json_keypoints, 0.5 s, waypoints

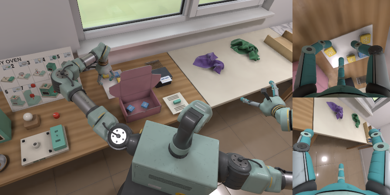R 435 -343 307, 86 11 -50, 25 -94 22, 142, tips 0 -82 147, 71 41 147, -71 41 147. L 487 509 98, 8 10 -99, 59 79 12, 58, tips 0 37 147, 32 -19 147, -32 -19 147. Base. Camera -281 64 975, 62 13 -77, 28 -96 6
{"right": {"points": [331.5, -355.6, 366.7, 414.7, -266.1, 289.0, 454.7, -419.0, 324.6], "thumb": [0.0, -81.8, 146.7], "index": [70.7, 40.8, 146.7], "middle": [-70.7, 40.8, 146.7]}, "left": {"points": [477.4, 497.8, 216.7, 509.7, 540.4, 102.4, 463.4, 478.5, 92.8], "thumb": [0.0, 36.7, 146.8], "index": [31.8, -18.6, 146.9], "middle": [-32.2, -18.7, 147.0]}, "base": [0.0, 0.0, 0.000]}

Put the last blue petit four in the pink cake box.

{"right": {"points": [331.3, -356.1, 366.5, 414.5, -266.5, 289.0, 454.6, -419.5, 324.6]}, "left": {"points": [605.4, 466.2, 179.7, 645.6, 510.7, 68.7, 594.0, 453.4, 54.7], "thumb": [0.0, 36.8, 146.8], "index": [32.2, -18.7, 146.9], "middle": [-32.5, -18.9, 146.9]}, "base": [0.1, 0.0, 0.000]}
